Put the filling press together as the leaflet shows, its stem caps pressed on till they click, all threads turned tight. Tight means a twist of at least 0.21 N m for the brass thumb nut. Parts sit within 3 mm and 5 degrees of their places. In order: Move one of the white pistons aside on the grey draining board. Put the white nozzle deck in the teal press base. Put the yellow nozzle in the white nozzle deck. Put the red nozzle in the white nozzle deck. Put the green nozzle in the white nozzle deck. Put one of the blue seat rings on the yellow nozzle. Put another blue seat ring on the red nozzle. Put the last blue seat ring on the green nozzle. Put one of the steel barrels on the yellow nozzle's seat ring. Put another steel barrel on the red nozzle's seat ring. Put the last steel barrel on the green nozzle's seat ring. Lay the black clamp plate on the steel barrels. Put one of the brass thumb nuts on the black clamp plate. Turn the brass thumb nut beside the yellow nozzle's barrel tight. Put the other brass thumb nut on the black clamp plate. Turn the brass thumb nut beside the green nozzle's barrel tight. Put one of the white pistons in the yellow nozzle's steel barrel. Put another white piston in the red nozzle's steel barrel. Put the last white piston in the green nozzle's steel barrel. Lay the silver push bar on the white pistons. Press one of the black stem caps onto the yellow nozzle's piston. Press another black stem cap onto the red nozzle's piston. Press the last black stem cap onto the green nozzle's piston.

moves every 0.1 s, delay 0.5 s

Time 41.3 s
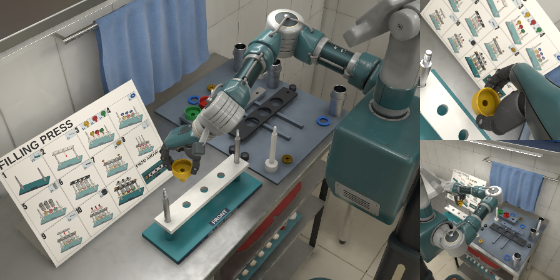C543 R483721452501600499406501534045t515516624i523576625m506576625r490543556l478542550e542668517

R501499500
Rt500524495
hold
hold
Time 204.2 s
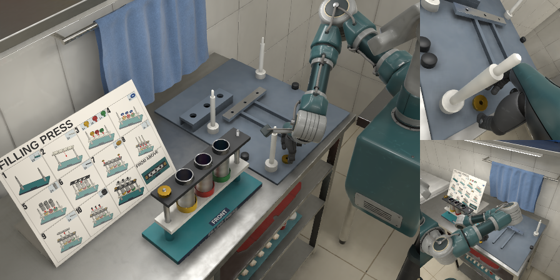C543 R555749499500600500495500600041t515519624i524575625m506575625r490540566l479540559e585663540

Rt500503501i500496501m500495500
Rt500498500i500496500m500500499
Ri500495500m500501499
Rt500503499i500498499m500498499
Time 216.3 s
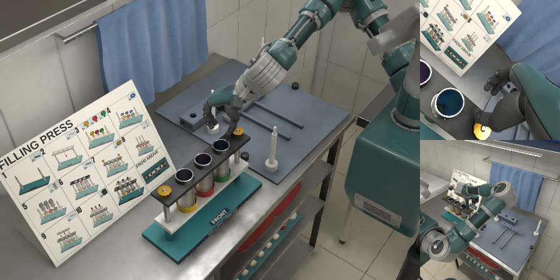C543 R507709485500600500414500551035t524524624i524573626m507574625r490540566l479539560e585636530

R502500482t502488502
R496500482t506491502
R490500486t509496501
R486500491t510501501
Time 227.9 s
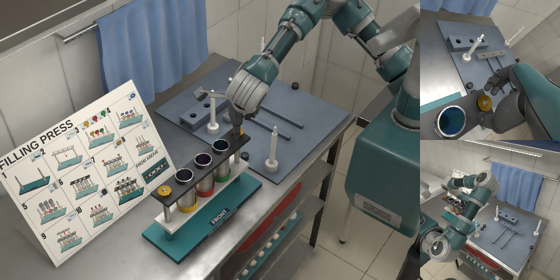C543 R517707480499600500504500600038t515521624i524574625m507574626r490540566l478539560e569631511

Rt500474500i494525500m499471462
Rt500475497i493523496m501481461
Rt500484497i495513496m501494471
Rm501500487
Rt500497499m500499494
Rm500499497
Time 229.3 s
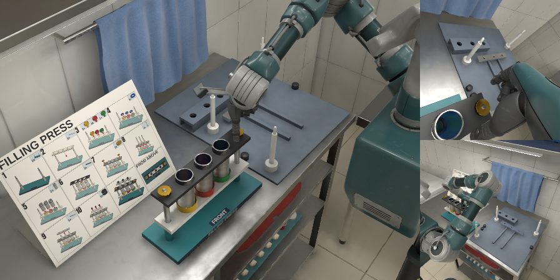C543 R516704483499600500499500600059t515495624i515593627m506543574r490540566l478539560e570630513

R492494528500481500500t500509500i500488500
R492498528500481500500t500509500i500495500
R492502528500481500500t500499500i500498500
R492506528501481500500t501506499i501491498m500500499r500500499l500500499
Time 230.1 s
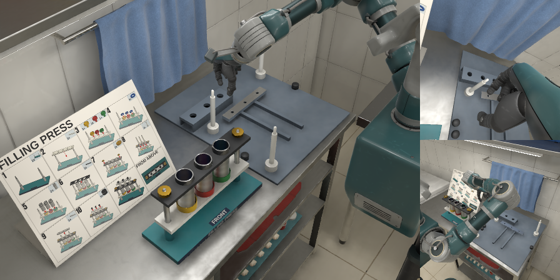C543 R508695510500600499446501584020t515522625i515571626m506543574r490540566l478539560e593634532

R492521528501484501500i499503500m500500501
R494520523501488501500t499496501i499507501r500500501l500500501
R496514516500492500500
R498507507
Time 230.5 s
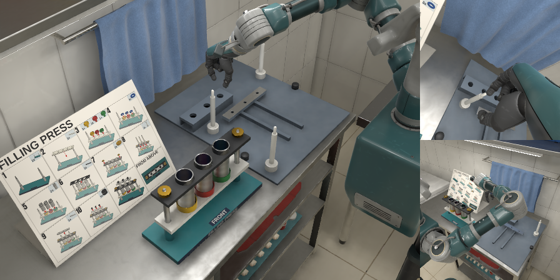C543 R504700522501600500425501566013t515526624i516565625m506544574r490540566l479539559e600642539

hold
hold
hold
hold
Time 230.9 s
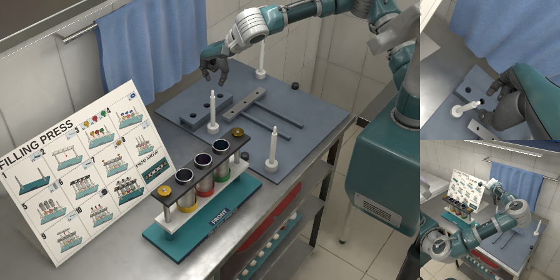C543 R501707532500600500415500552015t515525624i515568625m506544575r490541566l479539560e602648543

R498510498
R497521497
R498529497
R499530498t500504500i500498500e495511502
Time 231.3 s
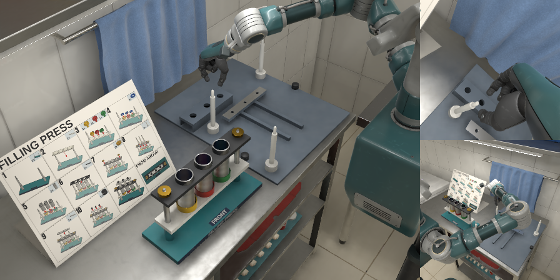C543 R501708533500600500414500551016t515525624i515568625m506544575r490541566l478539560e603649543

R500528498t500506500i500496500
R501523498t500506500
R501514498t500505500i500496500
Rt500505500i500496500
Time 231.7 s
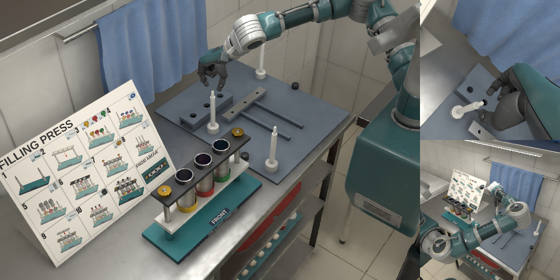C543 R500716533500600500414500551016t515525624i515568625m506544575r490541566l478539560e601653544

Rt500505500i500496500
Rt500505500i500496500
Rt500502499i500499499
Rt501505498i501494498m500500498r500500499l501500499
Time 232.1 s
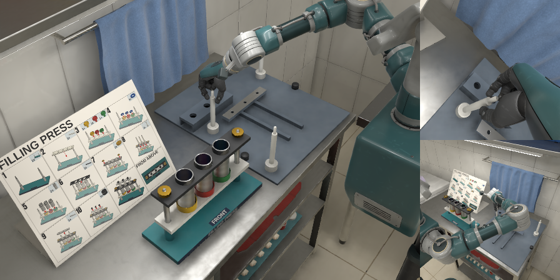C543 R500725533500600500414500551008t515531625i516565625m506544575r490541566l478539560e600656544

Rt501510497i502490497m500500497r500500497l501500497
Rm500500497
Rt500510496m500500497r500500497l501500497
Rt501510496i501490497m500500497r500500497l501500497
Rm500500497
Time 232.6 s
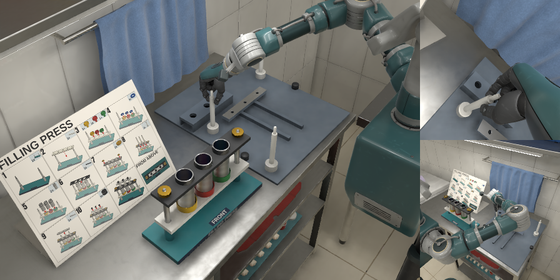C543 R500726533500600500414500551003t515535625i515562626m506544575r490541566l478539560e600657544

Rt501510497m500500497r500500497l500500498
R500499499t501511497i501489497m500500497l500500498
R499498499m500500497r500501497l500500498
Rm500500497l500501498
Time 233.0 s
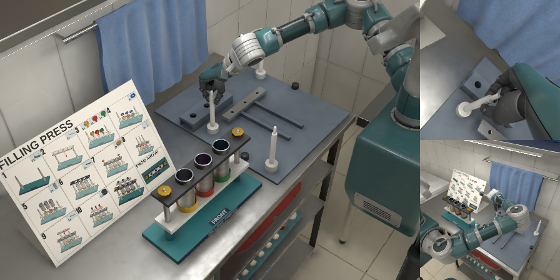C543 R500726533500600500414500551002t515536624i516561625m506544571r490540563l479539556e600657544

hold
Rm500500497r500501498l500501499
hold
R500493498
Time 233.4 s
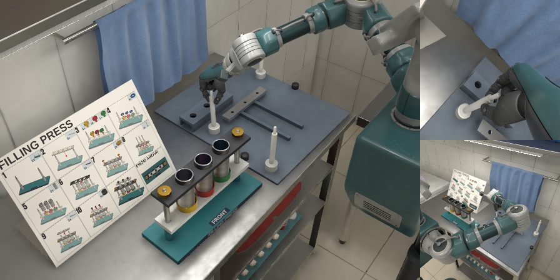C543 R500726533500600500414500551002t515536624i515561625m506544567r490540560l479539554e600657544

R500481498i502489496m500501499r499501499l500501499
R500466495
R499454489e502478494
R497450481e498474491
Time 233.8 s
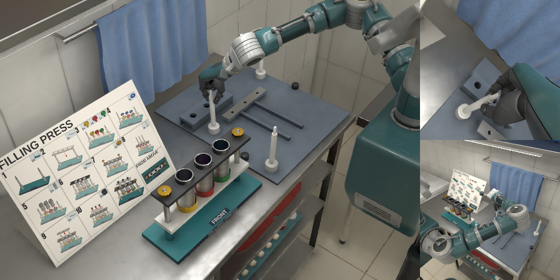C543 R500725533500600500414500551002t515536624i515561625m507544564r490541557l479540552e599657544

R494451471e492474488
R492456463500500500500
R491459458
R491462455
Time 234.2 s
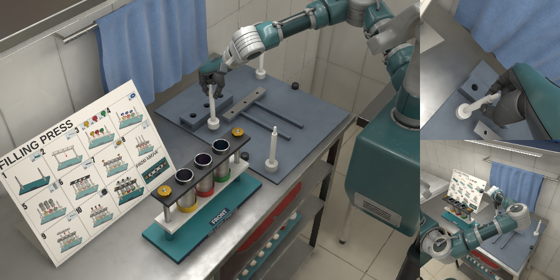C543 R500718532500600500414500551002t515536624i516560625m507545562r490542556l478541551e600654544

R491464454e482477480
R491466452e481477477
R491467451e480479476
R491472449e479481474
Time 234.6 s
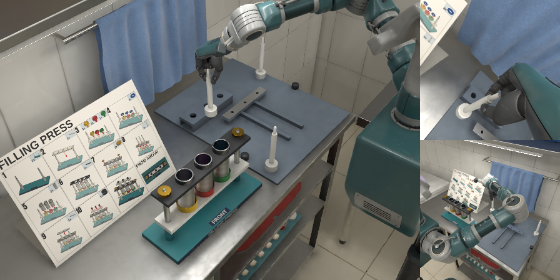C543 R498699522500600500414500551002t515536624i516560625m507545562r490543556l478541551e598643539

R490476448e478482472
R489483445e476485470
R489489444500500501500e474489468
R489496443e474492466
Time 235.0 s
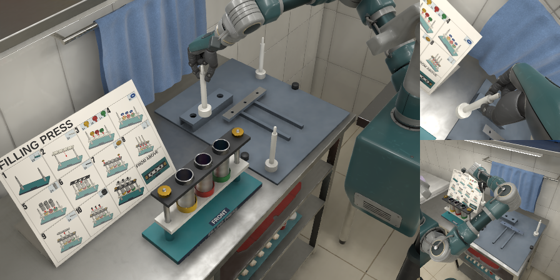C543 R495684503500600500414500551002t515536624i516560625m507545562r490543556l478541551e590633531

R489502443e473495465
R489505443e470503467
R490506445e469509469
R492506454
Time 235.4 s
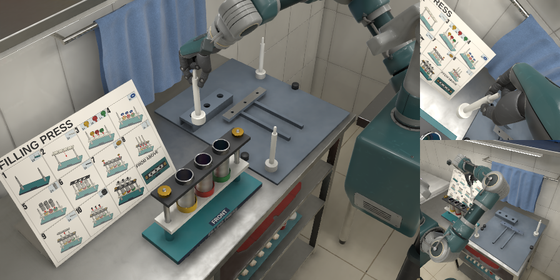C543 R491674482500600500414500551002t515536624i516560625m507545562r490543556l478541551e581625518

R495507466
R498506480
R500503492
hold
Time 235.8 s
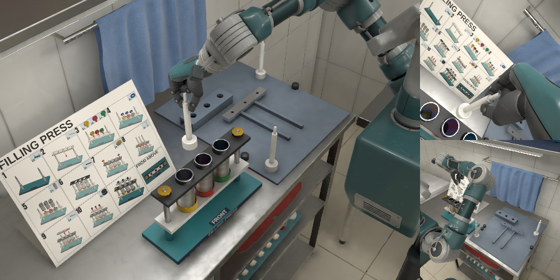C543 R486674455500600500414500551002t515536624i516560625m507545562r490543556l478541551e566624500

hold
hold
hold
R502500499
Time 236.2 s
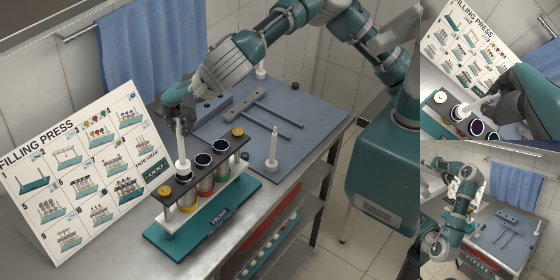C543 R484677443500600500414500551002t515536624i516560625m507545562r490543556l478541551e562626493

R502500500
hold
hold
hold
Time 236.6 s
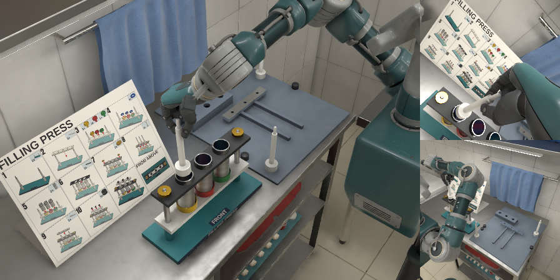C543 R484677443500600500414500551002t515536624i516560625m507545562r490543556l478541551e562626494

R501500499
R501502498
R501504498
R501505498
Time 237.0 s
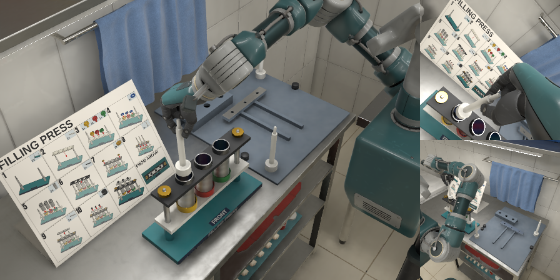C543 R484677443500600500414500551002t515536624i516560625m507545562r490543556l478541551e562626494

R501504499
R501504499
R501505499
R501505499
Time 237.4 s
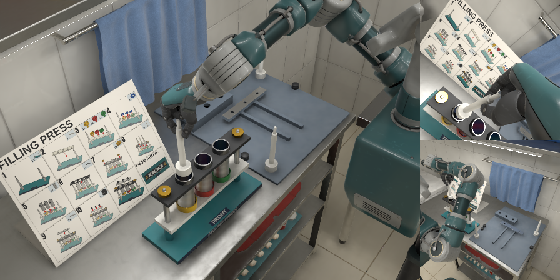C543 R484678443500600500414500551002t515536624i516560625m507545562r490543556l478541551e562626494

R501504500
hold
hold
hold
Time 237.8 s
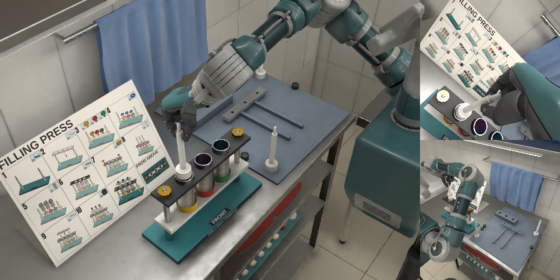C543 R485680443500600500414500551002t515536624i516560625m507545562r490543556l478541551e561627494

R501509499e495509504
R502520499e491518508
R502528499
R502531500e490522508
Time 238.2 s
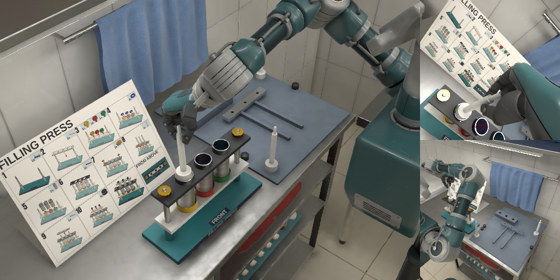C543 R485681443500600500414500551002t515536624i516560625m507545562r490543556l478541551e561627494

R503533499e488527509
R503532500e488530510
R502525500501499500500e491526508
R502518500e494519505
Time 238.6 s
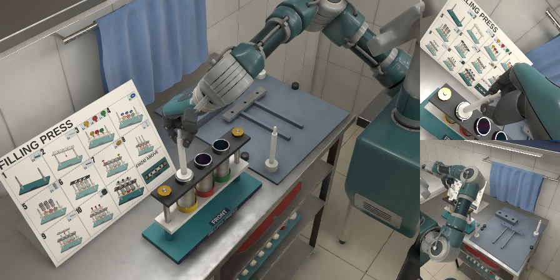C543 R485685443500600500414500551002t515536624i516560625m507545562r490543556l478541551e559630496

R501511499e496511502
R501507499t501508498i501492498
Rt500503499i500497499
Rt500499500i500501500
